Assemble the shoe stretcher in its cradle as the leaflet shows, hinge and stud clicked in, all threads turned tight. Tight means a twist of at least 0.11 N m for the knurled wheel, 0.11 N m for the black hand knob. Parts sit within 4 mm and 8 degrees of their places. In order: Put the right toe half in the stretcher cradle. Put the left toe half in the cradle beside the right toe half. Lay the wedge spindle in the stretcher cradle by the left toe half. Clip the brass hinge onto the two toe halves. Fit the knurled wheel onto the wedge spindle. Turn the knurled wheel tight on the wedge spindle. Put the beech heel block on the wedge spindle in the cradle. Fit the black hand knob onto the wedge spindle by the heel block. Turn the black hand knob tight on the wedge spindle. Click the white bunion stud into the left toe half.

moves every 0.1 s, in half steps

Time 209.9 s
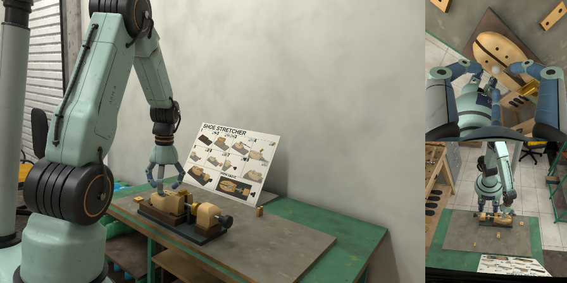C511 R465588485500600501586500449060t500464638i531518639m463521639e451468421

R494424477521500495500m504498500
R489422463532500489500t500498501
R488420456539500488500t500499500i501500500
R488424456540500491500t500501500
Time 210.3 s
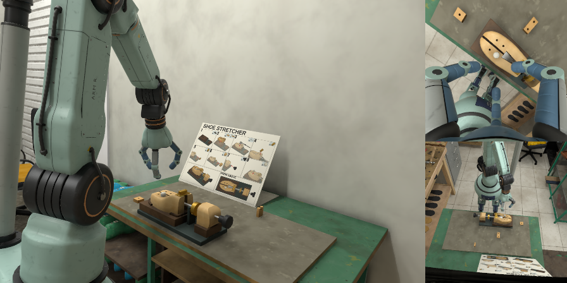C511 R462568477508596527587507450060t500461640i532519639m467519640e444461395

R491440464531500491500t500501500
R494458477521500493500
R496478489513500497500
hold
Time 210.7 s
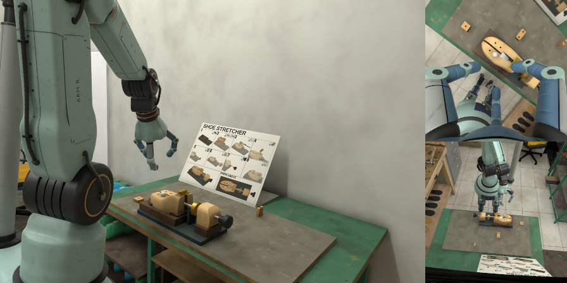C511 R461561473512590541587511452060t500462640i533519639m467519640e439461374

R500500500
R499500502
hold
hold
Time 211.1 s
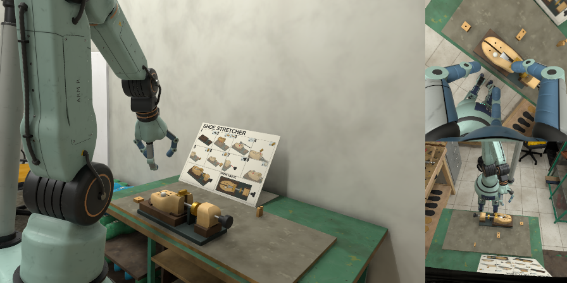C511 R461561473511591541587511452060t500462640i533519639m467519640e439461374

hold
hold
hold
hold
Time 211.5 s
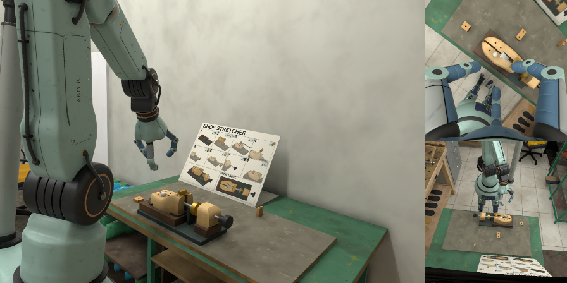C511 R461561473511591541587511452060t500462640i533519639m467519640e439461374

hold
hold
hold
hold
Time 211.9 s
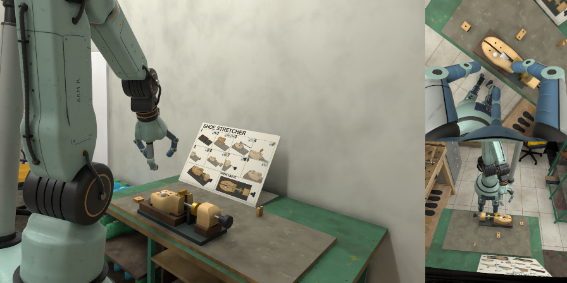C511 R461561473511591541587511452060t500462640i533519639m467519640e439461374

done
